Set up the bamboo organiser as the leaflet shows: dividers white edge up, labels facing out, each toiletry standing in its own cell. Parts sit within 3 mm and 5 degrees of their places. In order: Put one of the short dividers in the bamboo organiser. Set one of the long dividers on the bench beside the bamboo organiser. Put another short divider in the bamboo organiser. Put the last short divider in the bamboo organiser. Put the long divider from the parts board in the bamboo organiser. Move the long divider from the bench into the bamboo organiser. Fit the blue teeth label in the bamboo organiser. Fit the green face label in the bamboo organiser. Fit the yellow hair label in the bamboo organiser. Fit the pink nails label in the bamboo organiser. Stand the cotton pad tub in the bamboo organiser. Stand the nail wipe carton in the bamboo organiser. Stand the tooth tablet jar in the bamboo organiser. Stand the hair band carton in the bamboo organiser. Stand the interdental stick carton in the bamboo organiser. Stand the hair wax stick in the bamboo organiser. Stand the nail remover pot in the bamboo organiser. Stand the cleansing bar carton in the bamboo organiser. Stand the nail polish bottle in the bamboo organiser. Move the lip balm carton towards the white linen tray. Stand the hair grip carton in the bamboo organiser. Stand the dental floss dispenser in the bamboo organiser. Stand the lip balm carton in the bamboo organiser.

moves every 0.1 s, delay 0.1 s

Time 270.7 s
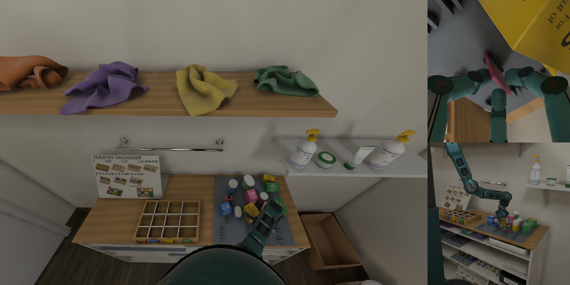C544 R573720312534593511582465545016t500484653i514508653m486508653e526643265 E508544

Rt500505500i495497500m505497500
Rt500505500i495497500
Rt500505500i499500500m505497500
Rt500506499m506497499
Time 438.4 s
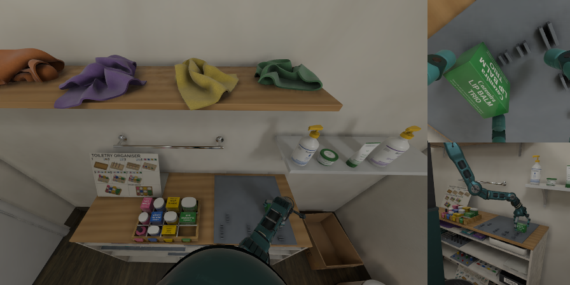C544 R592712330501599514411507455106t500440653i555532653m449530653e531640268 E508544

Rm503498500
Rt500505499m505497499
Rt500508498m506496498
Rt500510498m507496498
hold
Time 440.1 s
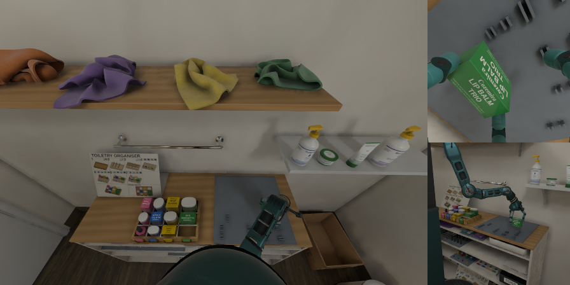C544 R583701328501599514411507455100t500443652i555532653m453527652e521645260 E508544

R439490484
R438491484499499501500
R438492483
R439493483
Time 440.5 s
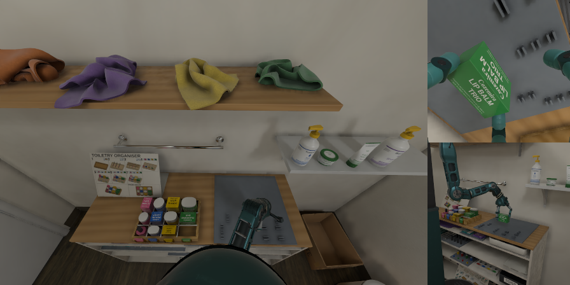C544 R554695320502599513412508454100t500443652i555532653m453527652e508649246 E508544

R440493484500499501500
R441494484
R445495485
R448496487499499502500
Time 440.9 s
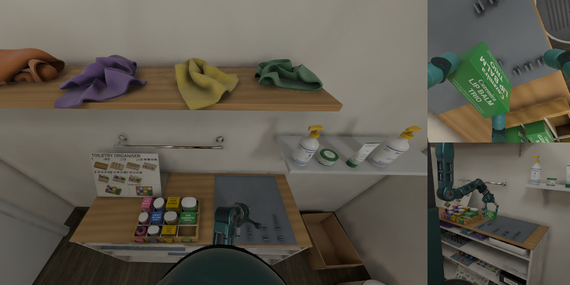C544 R527692313502599513412508453100t500443652i555532653m453527652e504648232 E508544

R450497487
R452498488500499501500
R452499488
R450500487499499501500
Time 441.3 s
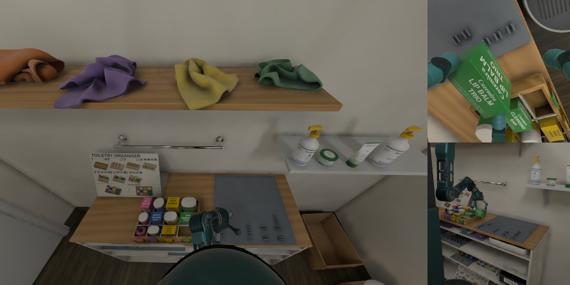C544 R506690307501599514413508452100t500443652i555532653m453527652e509648229 E508544

R448501487499498501500
R446504488
R445510491
R448515494500500501500
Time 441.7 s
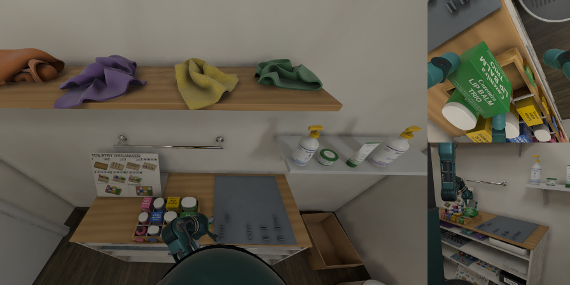C544 R483691301501599514413508451100t500443652i555532653m453527652e509649235 E508544

R465517497
R484517500
R496511500
hold
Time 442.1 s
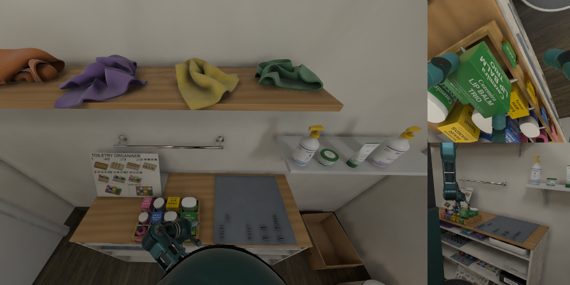C544 R469698299501599514413508451100t500443652i555532653m453527652e504649241 E508544

hold
hold
hold
R499503502500500499500
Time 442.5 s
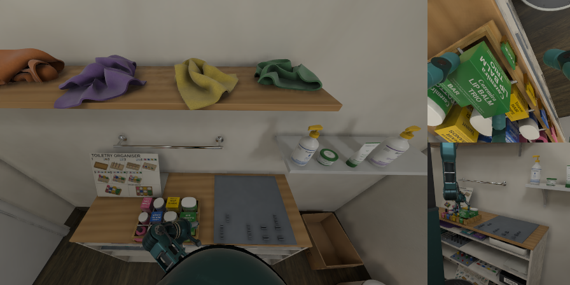C544 R468699299500599514413507451100t500443652i555532653m453527652e504649241 E508544

R499507502501501499500
R500514502
R502519501
R503518500
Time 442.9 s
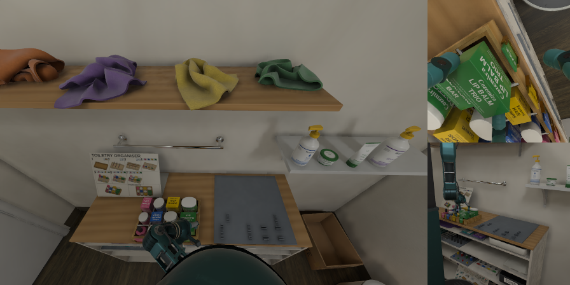C544 R468702300501599515413508452100t500443652i555532653m453527652e503649242 E508544

R502514500
R501510500
R500507499
R500506500
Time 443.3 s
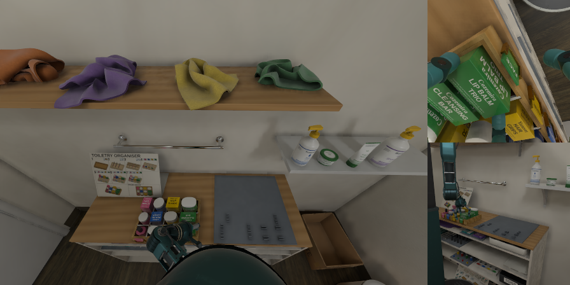C544 R469708300501599514413508452100t500443652i555532653m453527652e504649242 E508544

R500506500
R500504500
R500502500500500499500
hold
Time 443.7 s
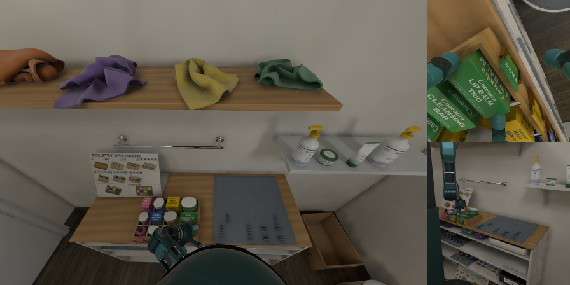C544 R469711300501599514413508452100t500443652i555532653m453527652e504649242 E508544

hold
Rt500499501m500500501
Rt500499500
Rm501500500
Rt500501500
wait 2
Rt500496500m500500501
hold
Rt500496500
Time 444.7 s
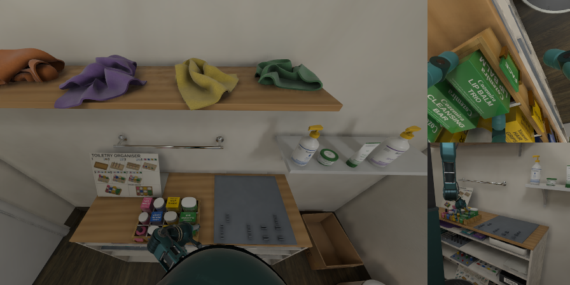C544 R469711300502599515413509452102t500441653i555532653m452528652e503649242 E508544

Rt500496500m501499500
Rm500500499
Rm499500499
hold
Rm501500500
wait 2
R500498500500500504500m502499500
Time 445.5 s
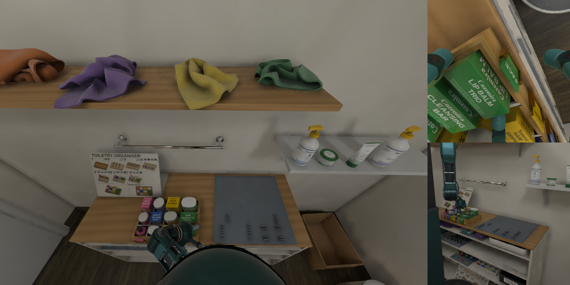C544 R469711300502599514413509452107t500435653i555532653m450529652e503649242 E508544

R501496500500500508500m502499500
R502495500500500510500t500501500m501500500
R502496500500500509500
R501497500500500506500m499500500
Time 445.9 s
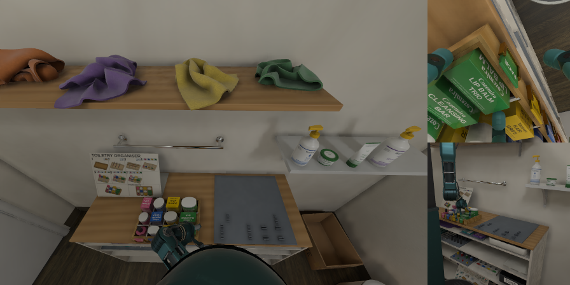C544 R469710300492599514413500451106t500435653i555532653m452528652e507649239 E508544

R499498500500500503500
R497500500m499501500
R496500500
R496500500
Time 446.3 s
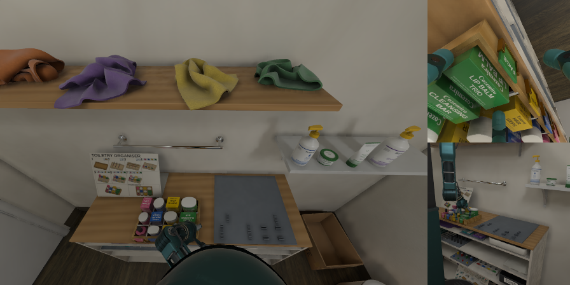C544 R469709300486598514413495452106t500436653i555532653m451528652e508649238 E508544

R497500500
hold
hold
hold
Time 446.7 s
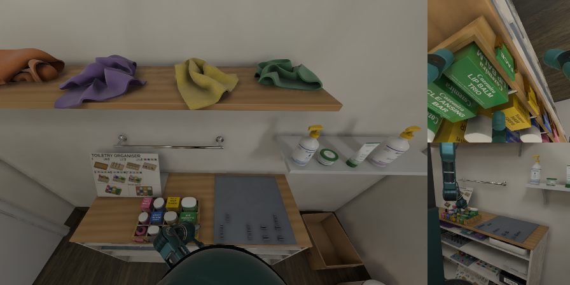C544 R467709300487598514413495452107t500436653i555532653m451528652e507649238 E508544

R500491500500500501500
R500484500
R500488500
hold
